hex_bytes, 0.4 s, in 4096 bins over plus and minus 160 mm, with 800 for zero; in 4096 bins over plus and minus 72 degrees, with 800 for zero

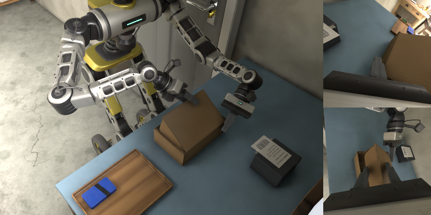R 127 758 731, 77 64 -4, 50 -63 -59, 46. L 253 821 653, -48 57 -67, -87 -21 44, 0. Base. Camera 889, 2 74 68, 100 -2 0

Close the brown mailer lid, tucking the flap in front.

7D975C86A800800800960800800800800800800FFF800800800
